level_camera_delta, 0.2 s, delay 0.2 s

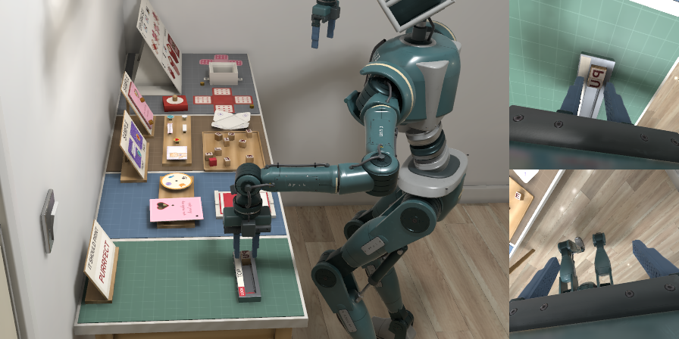R 255 766 2151, 0 100 0, 49 0 87, 110. L 19 1026 1338, 0 100 0, 99 0 11, 32. Base. Camera 1069, 2 51 86, 100 -4 0

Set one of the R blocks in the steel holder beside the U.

R500500500 L491464564500511500500 B500500500
